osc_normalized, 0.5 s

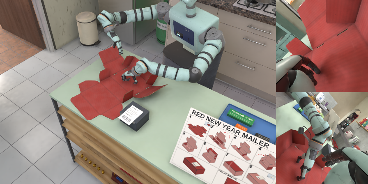R 598 -120 181, 3 17 -98, 16 97 18, 81, tips 13 -11 103, 18 89 104, 3 87 105. L 610 7 6, 1 -1 -100, -50 87 -1, 38, tips 12 -5 95, 13 -74 97, 5 -36 63. Base. Camera 1315 942 1102, -45 -54 -71, -77 63 1

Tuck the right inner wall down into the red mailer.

[0.212, 0.006, -0.117, -0.103, -0.128, 0.014, -0.21, -0.005, 0.117, 0.009, 0.000, -0.122, 0.008, 0.000, -0.154, 0.004, 0.000, 0.000, 0.000, 0.000, 0.000, 0.000, 0.10, 0.000, -0.009, 0.003, 0.000, 0.000, 0.000, 0.000, 0.000, 0.000, 0.000, 0.000, 0.000]
